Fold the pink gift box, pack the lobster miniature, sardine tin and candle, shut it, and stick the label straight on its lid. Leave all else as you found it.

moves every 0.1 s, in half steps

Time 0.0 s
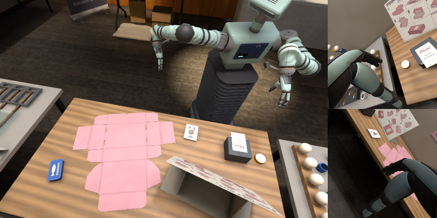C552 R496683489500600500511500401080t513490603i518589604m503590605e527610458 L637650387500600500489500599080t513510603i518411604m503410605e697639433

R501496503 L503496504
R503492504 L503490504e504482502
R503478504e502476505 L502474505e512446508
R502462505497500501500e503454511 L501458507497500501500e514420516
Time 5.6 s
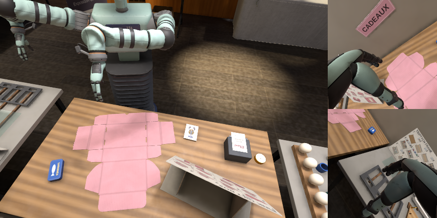C552 R298660474500600500509500400080t513490603i518589604m503590605e332581448 L436627370500600500491500600080t513510603i518411604m503410605e502600425

B499482499
B500487500
B500492500
hold
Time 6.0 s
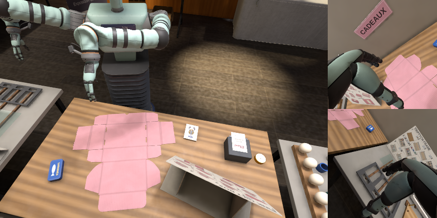C552 R291660474500600500509500400080t513490603i518589604m503590605e326581448 L430627369500600500491500600080t513510603i518411604m503410605e496600424

hold
hold
hold
hold
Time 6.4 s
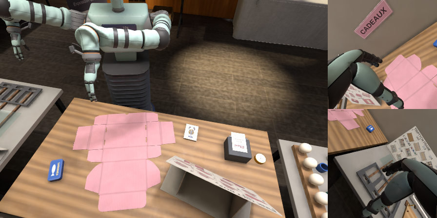C552 R292659474500600500509500400080t513490603i518589604m503590605e326581448 L431627369500600500491500600080t513510603i518411604m503410605e495600424

hold
hold
R499492506503500504500
R496488512506502505500
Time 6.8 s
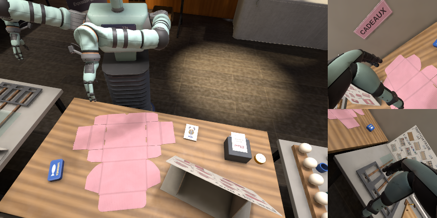C552 R291659475498600502509502400080t513490603i518589604m503590605e326581448 L430627369500600500491500600080t513510603i518411604m503410605e495600424

R489484517512504508500
R482478522514504512500e507518477
R476470528519504516500e510524472
R471464530523506521500e513530466
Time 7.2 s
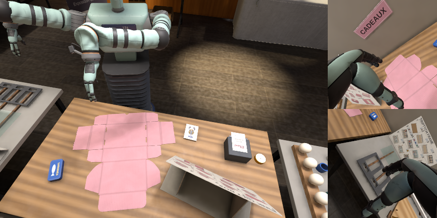C552 R286654480489598514504515401080t513490603i518589604m503590605e327584444 L430627369500600500491500600080t513510603i518411604m503410605e495600424

R469456529527506523500e516536461
R467448528531504527500e518538460
R467440526535502532500e519550458
R466432518537500533500e518568455
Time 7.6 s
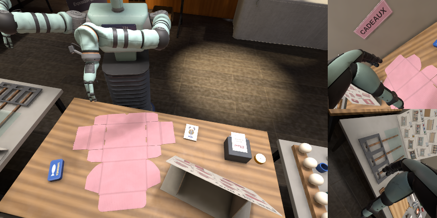C552 R278642486470587538496539408080t513490603i518589604m503590605e331593435 L430627369500600500491500600080t513510603i518411604m503410605e495600424

R467428508541498534500e520576456
R467426494544494536500e522586462
R471426478548490538500e521606468
R475430462550484539500e524616474
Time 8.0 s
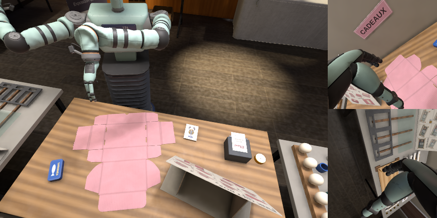C552 R270626484447558562487566426080t513490603i518589604m503590605e335611427 L430627369500600500491500600080t513510603i518411604m503410605e495599424

R480442443551480537500e524628488
R485460425552474534500e523642503
R490486410554468530500e525650522
R498514400557464525500e527654543
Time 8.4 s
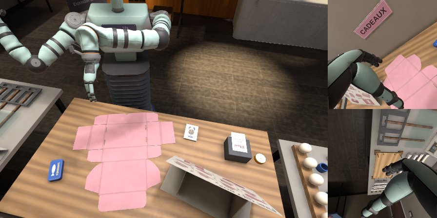C552 R265618466424517563481587455080t513490603i518589604m503590605e341640427 L430627369500600500491500600080t513510603i518411604m503410605e495600424

R505546395558460519500e529654567
R513580396559456512500e528650589
R524608393562448507500e529640609
R538624378565436504500e524620627
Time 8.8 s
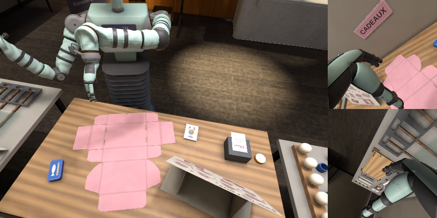C552 R268637440406486533483598492080t513490603i518589604m503590605e347673445 L430627369500600500491500600080t513510603i518411604m503410605e495600424

R563630352567422505500e516590630
R591630333568412508500e507560614
R618616320562408519500e503536581
R645586305551404537500e508518542
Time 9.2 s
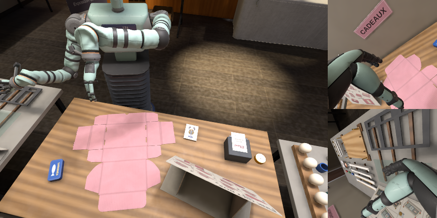C552 R289663400411476462465590525080t513490603i518589604m503590605e351687468 L430627369500600500491500600080t513510603i518411604m503410605e495600424

R667540298532404552500e513506505
R686496305512404560500e516498477
R704472322499404563500e517492464
R721466346493404562500e515488458
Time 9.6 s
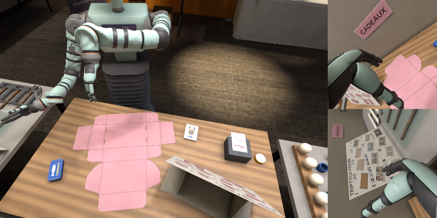C552 R331663357471454416422562492080t513490603i518589604m503590605e355688465 L430627369500600500491500600080t513510603i518411604m503410605e495599424

R727472378494406560500e509484455
R720484409497408562500e502480456
R700498434501414568500e495476457
R667512456504422572500e488472458
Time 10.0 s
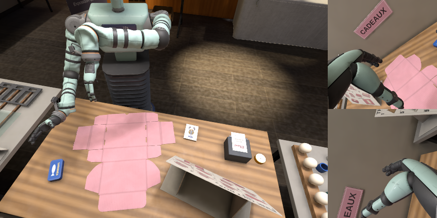C552 R379663337547460422423524441080t513490603i518589604m503590605e357684456 L430627369500600500491500600080t513510603i518411604m503410605e495599424

R631524473504430574500e484470458
R597532487504438576500
R568540495502444575500
R540544500502450571500
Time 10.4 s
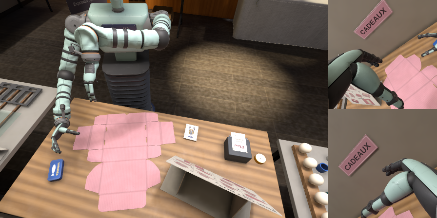C552 R399674335588500452452492413080t513490603i518589604m503590605e354678448 L430627369500600500491500600080t513510603i518411604m503410605e495599424

R520546508503454569500
R504546513503456564500
R489542517504458558500
R481540519503462551500e487468473
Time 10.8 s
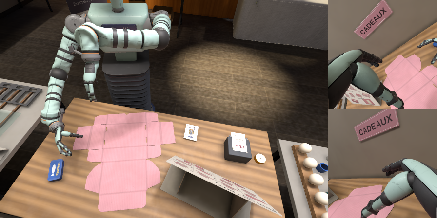C552 R399687339589542481488481402080t513490603i518589604m503590605e349671442 L430627369500600500491500600080t513510603i518411604m503410605e495599424

R476536521504466545500e494474477
R472532524506468541500e493474478
R470526523506472537500e492474480
R468522522505476530500e495478484
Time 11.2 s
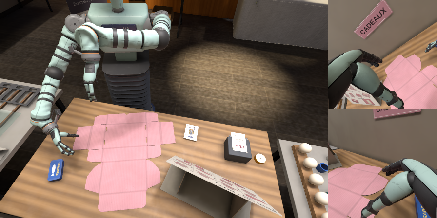C552 R393696344575566502515486402080t513490603i518589604m503590605e347666439 L430627369500600500491500600080t513510603i518411604m503410605e495599424

R472516519505480525500e497480485
R476512517505484521500e497484487
R481506515503488515500e499488488
R487502511502490510500
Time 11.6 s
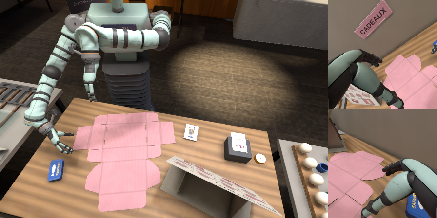C552 R387699348565575513528492404080t513490603i518589604m503590605e345663437 L430627369500600500491500600080t513510603i518411604m503410605e495599424

R494500508502494505500
R498498504501498503500
R501496503
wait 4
R503494504
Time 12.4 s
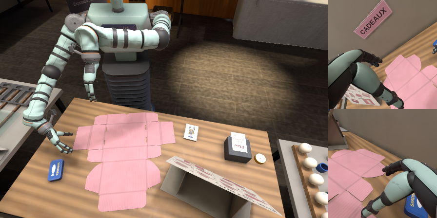C552 R386700348563576514530493405080t513490603i518589604m503590605e345662437 L430627369500600500491500600080t513510603i518411604m503410605e495599424

R504492506
hold
hold
hold
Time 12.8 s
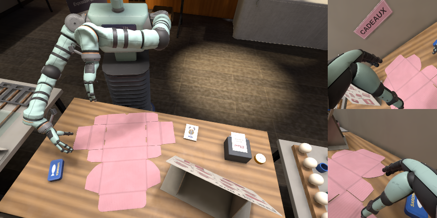C552 R386699349563576514530493405080t513490603i518589604m503590605e345663437 L430627369500600500491500600080t513510603i518411604m503410605e495599424

Rt500503501i500498501m500499500 L528516499502506510500t500498501i500502501m500501500
R503500504t500510503i500494502m500496501 L553534493503512520500t500490503i500506502m500504501
Rt500504501i500496501m500495500 L561538491502514521500t500496501i500504501m500505500
R504500502t500507501i500496501 L557536494502512521500t500493502i500505501
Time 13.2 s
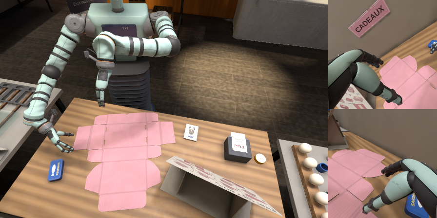C552 R387700349563576514530493405076t513496605i518583606m503586606e345663437 L440634367487599503499497600076t513504605i518417606m503415606e508607424

R501500503t500500499i500501500m500500499 L549536496502510521500t500500499i500499500m500500499
Rt500502500i500500499m500496500 L544534498502508519500t500497500i500499499m500504500
R501500503i500501499m500495500 L541532499502506519500t500498499i500498499m500505500
R501500503t500504500i500498499m500495500 L538530500500506518500t500497499i500502499m500505500
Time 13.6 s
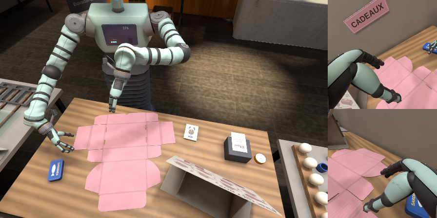C552 R386701349563576514530493405070t513498605i517580607m504581605e345663437 L449642366473596505506496600069t513501605i518420607m504419605e521619427

Rt500502500i500498499m500499500 L538530500501506516500t500497500i500504499m500505500
R501500503t500506500i500503499m500498500 L538530500501504516500t500497500i500497499m500502500
R502500501t500500499i500508498m500498500 L534528500501504516500t500487501i500501500m500505500
Rt500503500i500503498m500495500 L533526501499504515500t500496500i500496499
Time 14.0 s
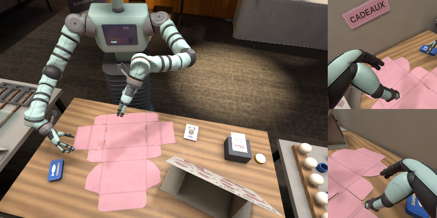C552 R386701349563576514530493405065t513502605i517580607m504579605e346663437 L456649366462592507510497599059t513494605i517421607m504423605e530628431

R503498504t500503500i500497498m500495500 L531526500497502514500t500497500i500504499m500505500
R501500503t500505500m500495500 L531526500498502512500t500499499i500506498m500505500
R501500503m500495500 L530526502498502512500i500508499m500505500
Rt500504500i501495499m500495500 L530526502498500512500t500497500i500509500m500505500
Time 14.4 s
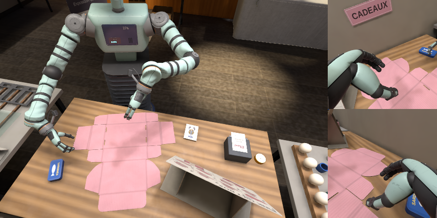C552 R387702349563576514530493405055t513506605i517575605m504573605e346663437 L462655365453588506511500599050t513492604i517428605m504429605e536635436

R501498503t500504500i500496500m500495500 L530526502499500511500t500496500i500505500m500505500
R501500503t500504500i500495500m500495500 L531526500499502511500t500495500i500505500m500505500
R501500503t500504500i500496500m500495500 L532526499499502511500i500505500m500505500
Rt500504500i500495500m500495500 L531526500497500510500t500496500i500505500m500505500
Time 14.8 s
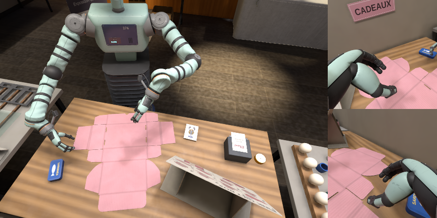C552 R387703349563576514530493405044t513511605i518569605m504567605e346663437 L469661364446584506512501599039t513487604i517435605m504435605e541641441

R501498503t500504500i500495500m500496500 L531526500498500508500t500496500i500505500m500505500
R501500503t500504500i500495500m500495500 L532526499499502506500t500496500i500505500m500505500
Rt500504500i500495500 L533526497497500505500t500496500i500505500m500504500
R499498502t500504500i500495500m500495500 L534528500497500505500t500496500i500505500m500505500
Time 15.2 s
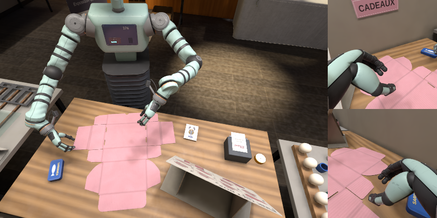C552 R387703349563576514530493405034t513515605i518562606m504561605e347663437 L476668364442581505513503599029t513483604i517441605m504441605e543646446

R499498502t500504500i500495500 L535528498499500506500t500496500i500504500
R501498503t500504500i500494500m500495500 L535528498499500506500t500496500i500505500m500505500
R501498503t500505500 L537530499498500504500t500496500
R501500503t500505500i500495500m500495500 L537530499499500502500t500496500i500505500m500505500
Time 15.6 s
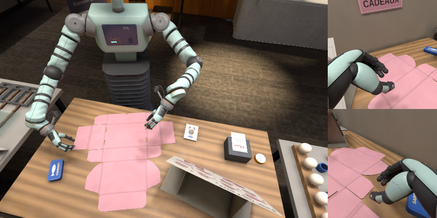C552 R387704349563576514530493405023t513520605i518556606m504556605e347663436 L484674362439579504513505599019t513478605i517446606m504446605e545650450

R501500503t500505500 L538530497499500502500t499495500
Rt500505500i500495500m500495500 L538532497499500502500t499495500i500505500m500505500
R501500503t500505500 L538534497499500502500t500495500
R501500503t500503499i500497499m500499499 L538536497499500502500t500495500i500506500m500505500
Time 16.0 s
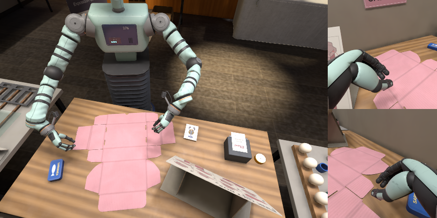C552 R387704349563576514530493405013t513526605i517551606m504551605e347664436 L492682361437578504513505599009t513473605i517451606m504451605e545654452

R501500503t501512496i500491497m500496498 L549550496499498502500t500495500i500506500m500505500
R499500502t499504500i500495500m500495500 L560568497t500495500i500506500m500505500
R499502502i500498501m500497501 L564584499t500495500m500505500
R501508503t499499502i500499501m500497501 L561592500499498502500t500495500i500503499
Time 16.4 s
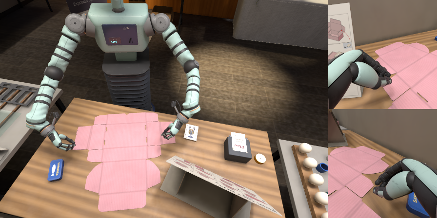C552 R386706348563576514530493405004t513531604i518547605m504547605e348664436 L505699360436577503512506599000t513467605i517457606m504457606e542660454

R503524504t500503500i500496500m500496500 L549586505497498501500t500497499i500503499m500501499
R500536504t500505500i500495500m500495500 L532570508497500501500t501489496i500508497m500504498
R500524504t500505500m500496500 L515540506t501487495i499510496m500504498
R500506504t500504500m500499500 Lt500496499i500504499m500501500
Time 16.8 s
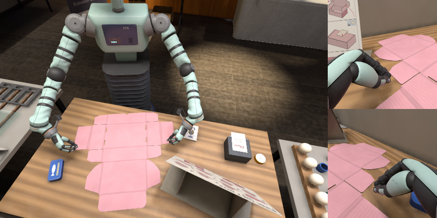C552 R387712349563576514530493405000t512534605i518543606m504543605e351665436 L511712360435576502512507599000t512464604i518458605m504459605e537664453

Rt501508497i499493497m500497498
Rt502516493i499488495m500494497 L501496503t501497499
Rt501511496i499492497m500496499 L501496503i499503499
Rt501503499i500497499m500499500
Ri499498499
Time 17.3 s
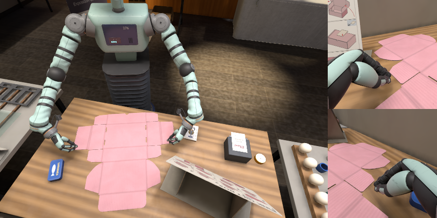C552 R387712349563576514530493405000t512536604i518542606m503541605e351665436 L511712360436576502512507599000t512465604i518458605m504459605e537664453

R499496502t501502499 L498494504i500503499
R497496501 L498492504
L500494504
hold
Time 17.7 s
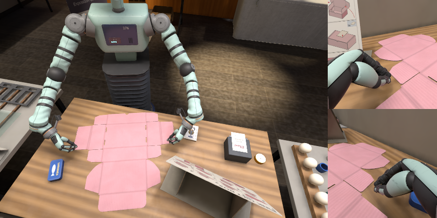C552 R386712349563576514530493405000t512535604i518542605m504541605e351665435 L511711360436577502512507599000t512465604i518458605m504459605e537664453

hold
R502522501 L500522500t500497499
R503544499 L504546497
R504548500 L504548497
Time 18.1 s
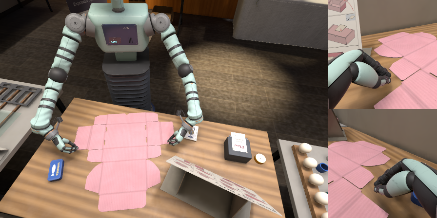C552 R386717348563576514530493405000t512535604i518542605m504541605e355664433 L511716360435576502512507599000t512465604i518458605m504459605e533665451

R504540502 L501540503
R503530508 L501528507
R501518512 L499520511
R502506510 L498508508
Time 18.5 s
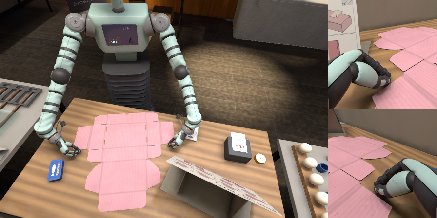C552 R387724348563576514530492405000t512535604i518542605m504541604e362660427 L512724360435576502512507599000t512466604i518458605m504459605e528665447

Lm500501500
hold
R499506506
hold
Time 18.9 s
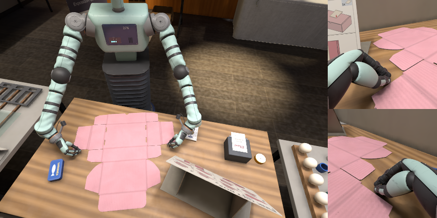C552 R387724349563576514530492405000t512535604i518542605m504541604e363658426 L512724360435576502512508599000t512465604i518458605m504459605e527664447

hold
B500501499
B497508492
B491520479
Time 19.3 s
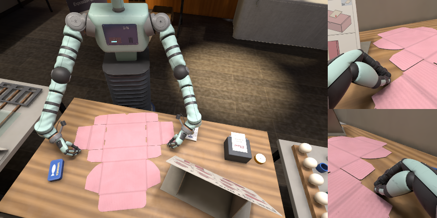C552 R387724349563576513529492405000t512535604i518542605m504541604e364658427 L511724360436576502512507599000t512466604i518458605m504459604e528664446

B486533466
B482544455
Ri500496499 B480551448
B479553446
